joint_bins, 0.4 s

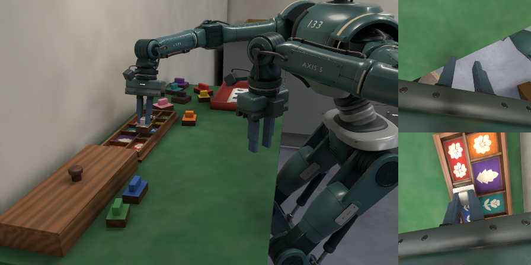R joints 84 12 -86 59 -91 75 -22, 594 -13 76, 10 24 -97, 93 -36 1, 15. L joints 82 82 -73 129 95 -97 -13, 329 329 140, 0 -1 -100, -87 -50 1, 31. Torso joints 316. Base. Camera 547 1057 490, -10 -91 -40, -99 11 0

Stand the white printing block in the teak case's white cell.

125 128 128 129 127 125 127 0 128 128 128 128 128 128 128 72 128 128 128 128
